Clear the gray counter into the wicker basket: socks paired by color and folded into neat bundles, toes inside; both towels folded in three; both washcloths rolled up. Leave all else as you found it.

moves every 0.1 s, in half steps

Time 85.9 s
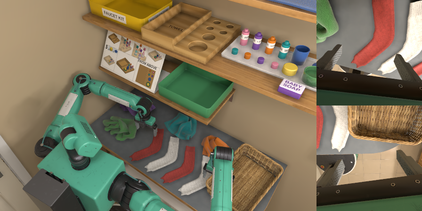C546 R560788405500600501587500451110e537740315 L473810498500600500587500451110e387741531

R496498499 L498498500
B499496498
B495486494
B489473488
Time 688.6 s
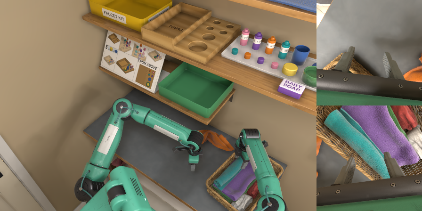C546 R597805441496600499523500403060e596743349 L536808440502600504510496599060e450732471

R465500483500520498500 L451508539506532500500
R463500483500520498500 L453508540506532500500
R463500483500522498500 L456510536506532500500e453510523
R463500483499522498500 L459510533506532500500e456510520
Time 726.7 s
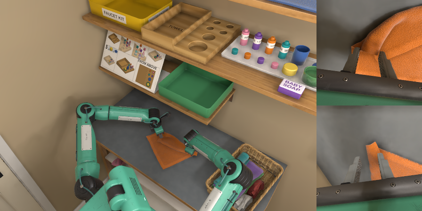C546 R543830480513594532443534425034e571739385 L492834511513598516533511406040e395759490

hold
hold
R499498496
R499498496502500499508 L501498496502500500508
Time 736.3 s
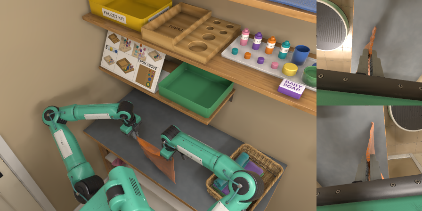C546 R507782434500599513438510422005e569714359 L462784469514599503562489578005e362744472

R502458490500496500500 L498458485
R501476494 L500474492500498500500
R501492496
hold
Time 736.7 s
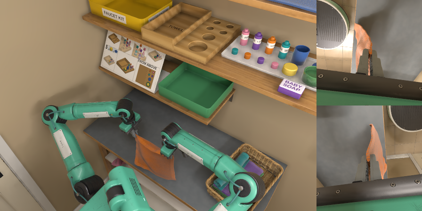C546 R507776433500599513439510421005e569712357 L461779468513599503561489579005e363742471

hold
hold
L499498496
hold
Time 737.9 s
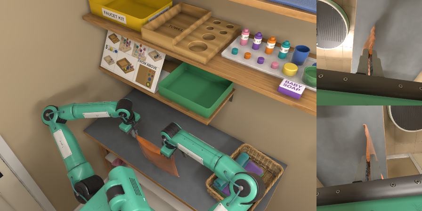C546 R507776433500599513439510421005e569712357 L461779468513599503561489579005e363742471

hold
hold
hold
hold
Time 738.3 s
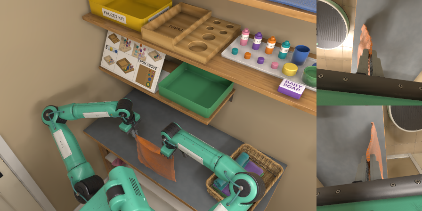C546 R507776433500599513439510421005e569712357 L461779468513599503561489579005e363742471

hold
hold
hold
hold
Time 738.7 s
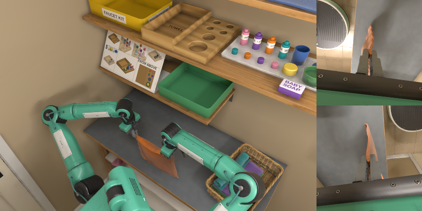C546 R507776433500599513439510421005e569712357 L461779468513599503561489579005e363742471

hold
hold
hold
hold
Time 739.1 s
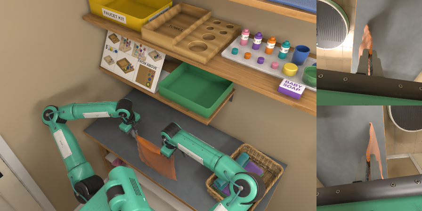C546 R507776433500599513439510421005e569712357 L461779468513599503561489579005e363742471

hold
hold
hold
hold
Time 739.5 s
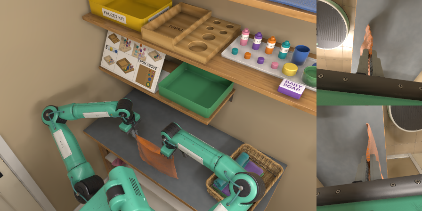C546 R507776433500599513439510421005e569712357 L461779468513599503561489579005e363742471

hold
R501500496
L499500498
R503502495 L498502500
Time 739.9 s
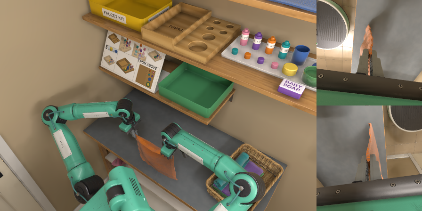C546 R507777433500599513439510421005e569713357 L461779468513599503561489579005e363742471

R503502495 L498502500
R503502495 L496502499
R503502495 L496502499
R504502493 L496502501
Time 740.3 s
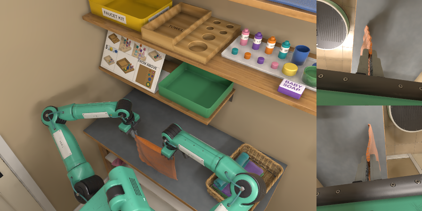C546 R508778433499599513439510421005e570713357 L460780468513599503561489579005e362743471

R504502493
R503502495 L498500500
R505502495 L498500500
R500498498 L501498496
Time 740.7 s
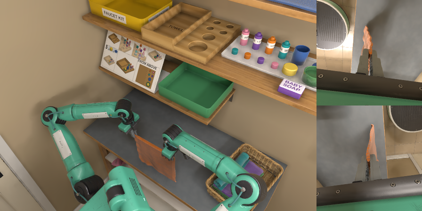C546 R508778432499599513439510421005e571713356 L460781469513599503561489579005e361744471

R499496498
hold
hold
hold
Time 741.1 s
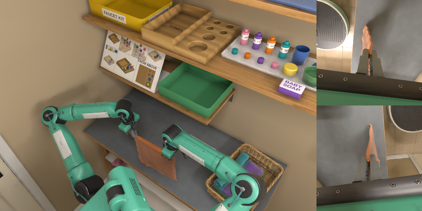C546 R508778432499599513439510421005e570713356 L460780469513599503561489579005e362743471

hold
hold
hold
hold
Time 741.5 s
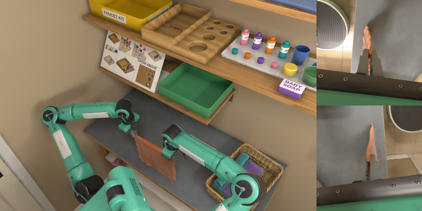C546 R508778432499599513439510421005e570713356 L460780469513599503561489579005e362743471

hold
R502512499500498500500 L500510498
R504528501502498499500 L504526501500498498500
R507540506 L509538506
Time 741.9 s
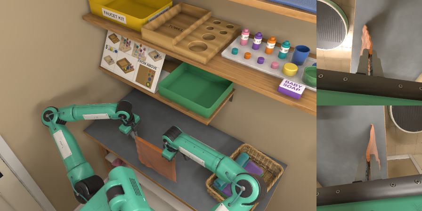C546 R508781433500599514440511421005e571714357 L460783469514599504560489579005e361745472

R510542511502498499500 L512540511502500499500
R519542521504498499500 L521540524503500497500
R529540534505500497500 L531538534503500497500
R533540539e504520526 L533538539502500499500e527498515
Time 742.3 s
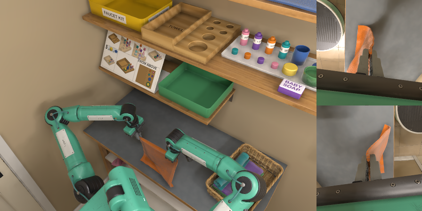C546 R513792439501599516440513421005e573718361 L466794475515599505560487579005e364748475

R533540539503500497500e504520526 L533540541504498499500e528498513
R534540537505500497500e506524524 L532538539505498497500e525502515
R532540537e506526524 L532536537505500497500
R530538536505498497500 L532538537505500497500
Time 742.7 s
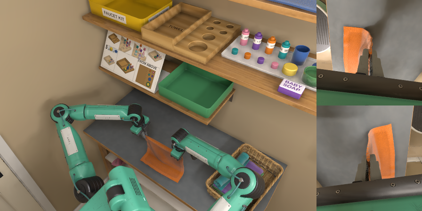C546 R520801448503598518440516421005e574723366 L473803485517598508560484579005e370747478

R532540539 L532538539505500497500
R532540537505500497500 L532540539505500495500
R532540537505500495500 L532540539
R530540536505500495500 L532540537505500497500
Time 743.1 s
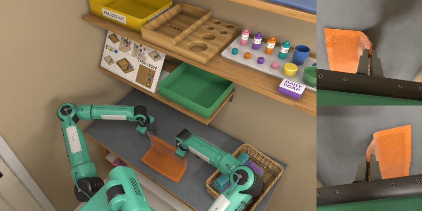C546 R527810458505598521441520422005e575729372 L480812494519598510559480578005e375750481

R530542536505500495500 L532540537505500495500e532506514
R530542536507500496500 L532540539505500495500e530506514
R530540536507500496500 L530538538505500495500e532510514
R532538539507500496500 L532538539508498494500
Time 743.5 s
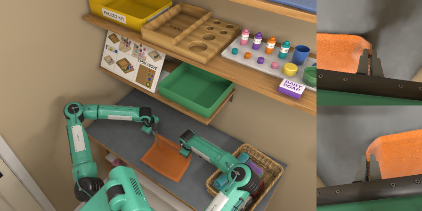C546 R534820466508597525442525423005e575735377 L486822503522597514559476577005e382752485

R533540539508500494500 L533536539510498494500
R533540539510500494500e494526525 L533538539510500494500
R532540539510500492500 L532538539510500492500
R529534534513500491500 L528534536511500490500
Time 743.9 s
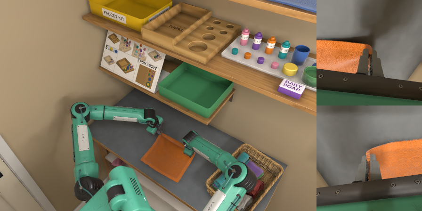C546 R541829476513594531443532425005e574740382 L494831512527594521557467575005e388755487

R524530529513500491500 L525528531513500491500
R519522523513500491500 L519522523515500489500
R515516516513500491500 L515516516513500489500
R507506506510500494500 L506506508508500494500
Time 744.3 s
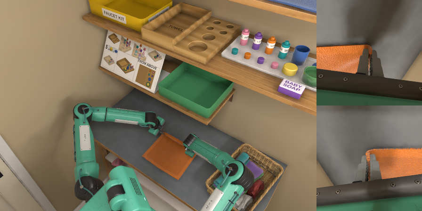C546 R545834481518591538445542428005e572743385 L497836517533590528555458572005e390758489

L502500500
hold
hold
R500498498500500498500
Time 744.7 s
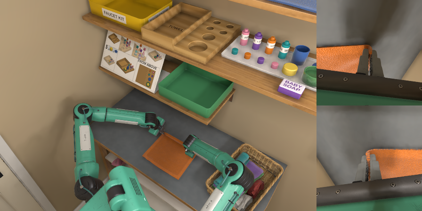C546 R545834481519590540445543428005e572742385 L498836517533590529554456572005e390759489

L500496498502500499500e506494500
R498498493505500495500 L497498495505500495500
R495498488510500492500 L494498490510500492500
R491500485515500491500e500496498 L491498487515498491500
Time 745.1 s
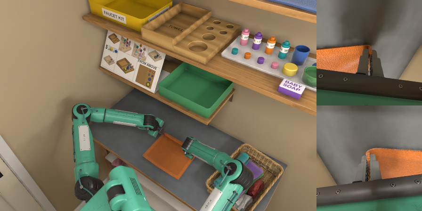C546 R544834480523587544447549431005e571741385 L497836516537587534553451569005e389758488

R491500485515500489500e509508498 L489498485515498489500e475524500
R491502485516500487500e504508501 L491500485516500487500e469540500
R489502485517500488500e495500505 L489502487517500488500e469536499
R489500485517500488500 L489502485517500488500
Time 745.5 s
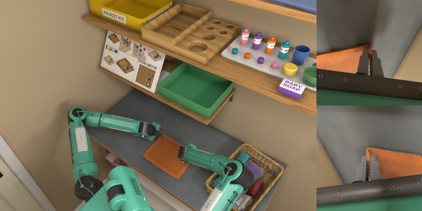C546 R542835478529579553452560437005e572741384 L495837514543579543548440564005e382764488

R490500483516500487500 L490500483517500488500
R490504483516500487500 L490502483517500488500
R490504483516500487500 L490504483516500487500
R491504485516500487500 L491502485513500489500
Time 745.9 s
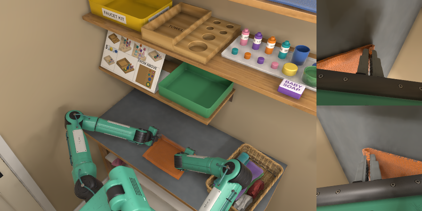C546 R539835474537568563459573445005e570741386 L492838510551568552541427555005e376770487

R491502487513500491500 L493500488513500491500
L496500493
R499498496502500499500
hold
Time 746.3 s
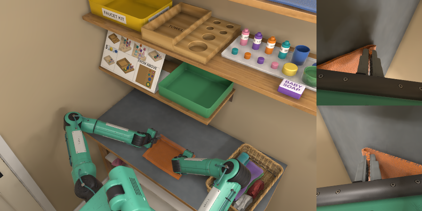C546 R539836473539564566461576449005e570742387 L492838509553564555539424552005e374772487

hold
R502494500500500500511 L502494500500500500511
R503490503 L504490501
hold
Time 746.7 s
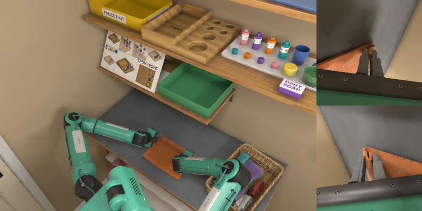C546 R539835474539564566461576449016e570742387 L492837509553565555539424552005e374772487

hold
hold
hold
hold
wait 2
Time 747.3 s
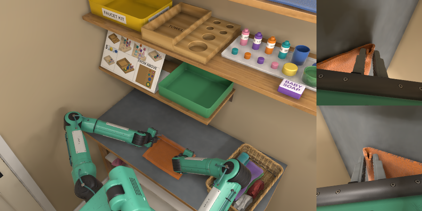C546 R539835474539564566461576449016e570742387 L492837509553564555539424552016e375772487

R514498487e504494493 L490496506
R526496478500500500503 L482496514502500499503
R531496475 L478496515
R533498473e536512472 L478496515500500500500
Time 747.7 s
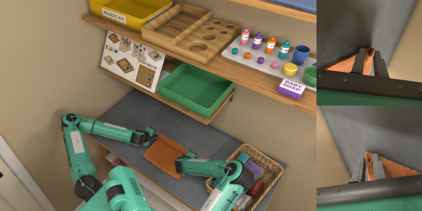C546 R543834470539564566461576449016e573740383 L489837512554564556538423551019e371773485

R531498475e538516470 L480496516
R529498476e538518472 L480496514e484496492
R518496484e525514482 L486496507
hold
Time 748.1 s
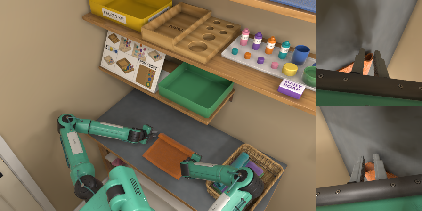C546 R549834466539564566461576448019e580743377 L485836515553564555539423551019e366773483

L500498498
hold
hold
hold
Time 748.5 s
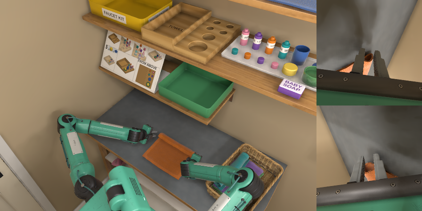C546 R549834466539564566461576448019e580743377 L485836515553564555539423551019e366773483

R502484500495502503505 L502482500497498505505
R503470503488502505509 L501468502491498510509
R502466507485496502500 L503464503494506515500
R500472508482488498506 L506470501500514518506
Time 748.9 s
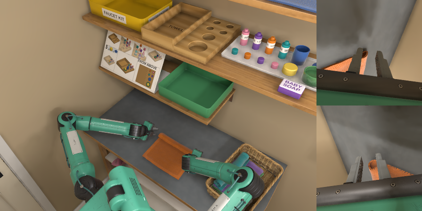C546 R550829468537571561461571441034e579738375 L485831516549570552546429553034e368768483

R495474511481480493500e490484498 L510474502501518521500
R494476515480476491506e500498498 L510476502502522523506
R494480515478476490500e495500505 L513480499504524526500
R494484515478478490506 L513484499504524524506e529482507
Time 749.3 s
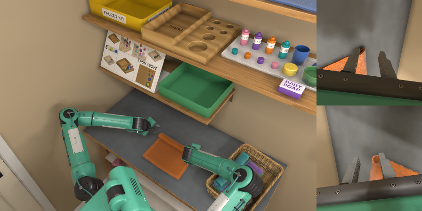C546 R548824471532578554477562425046e577736375 L488826517544578545566438542046e373762484

R490490514478476488500 L513488499504524524500e529490509
R490494516480474489504 L511492499504524524504
R492496516482474489500 L514498495507526520500
R492498515484474488505 L518498494508526516505
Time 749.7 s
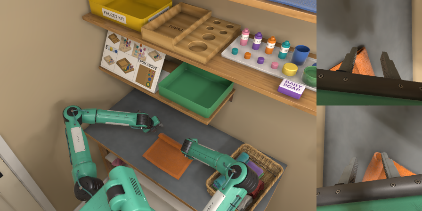C546 R546824475529583548498550414055e573734378 L491826517539583541582449525055e378759485

R488500516486472488500 L520498495508528516500
R485500517488472489504 L520498493508528516504
R485500517488472489500 L521500489508528516500
R485500517486472488505 L521500489508528516505
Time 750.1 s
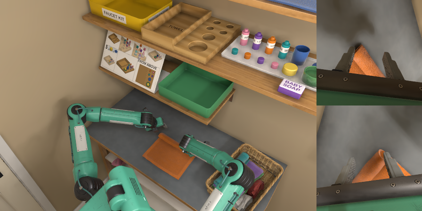C546 R543824479527585545521541411064e571736382 L495826516537585538591459504064e384757487

R485502517486472488500 L524500487508528516500e536482505
R485502517486472488504 L524502487508528516504
R485502517486472488500 L524500487508528516500
R486502515486472488505 L524502487508528516505
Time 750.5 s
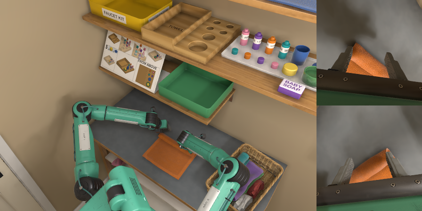C546 R540825484525588541543528414073e568738386 L500827514534587535594471481073e391753488

R488502516486472488500 L524502487509530515500
R488504516488472489505 L523504489508530516505
R490504514488472489500 L520504493508528516500
R495506513486472488504 L518506492508528516504e537490501
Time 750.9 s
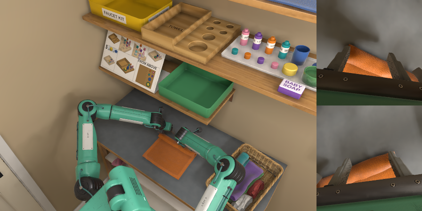C546 R538826487525589538560517422078e565741390 L505828513531589534591483462078e398752488

R495506511486472488500 L518506494508528516500
R498506510488472489503e485512517 L515506498509528515503
R502506507488474489500e488512516 L510508500509524515500
R505508505490480489500 L507510504507520512500
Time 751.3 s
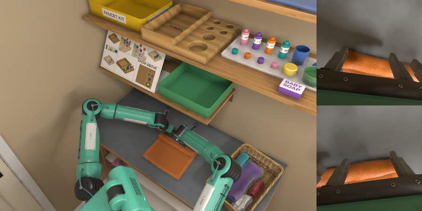C546 R537828490526591534577502437084e562743393 L508830513527590533581498442085e404750488

R505522505495490495500 L507522504
R505534503 L505532503
R502524500 L503524503500500500500
R500506498
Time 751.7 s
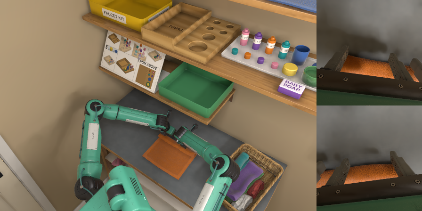C546 R538834491526591533579500439084e562747396 L509836514526591533579500439085e407753489

L499496496
hold
hold
hold
R497506495500498500500 L498506493
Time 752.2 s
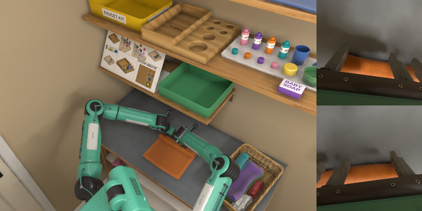C546 R538834491526591533579500439084e562747396 L509836514526591533579500439085e407753489

R494512490 L493510488
R492508484 L489506485
R488498481 L488498483500498500500
R485488478500498502500 L485490478
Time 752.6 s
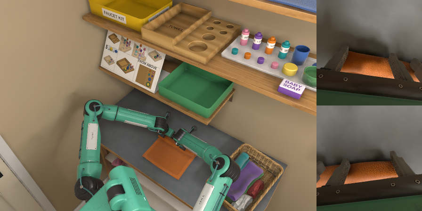C546 R536835489526591533579500439084e562747395 L507837511526591533580499439085e405753489

R485484478 L485486476500500502500
R485488476498500501500 L485486476497500503500
R485490478495500503500 L485490478495500503500e495490497
R483492477493500504500 L482494475495500505500
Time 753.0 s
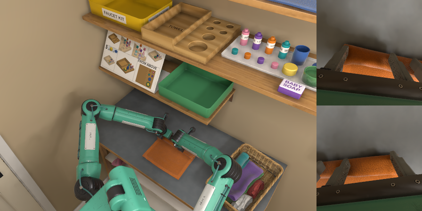C546 R533833484524592532580500440084e563744393 L504835506525592531580499440085e403751489

R482496475492500506500 L482496475495500505500
R484500475495500505500 L485500478495500505500
R488500481497500503500 L488500481495500505500
R494498490498500501500
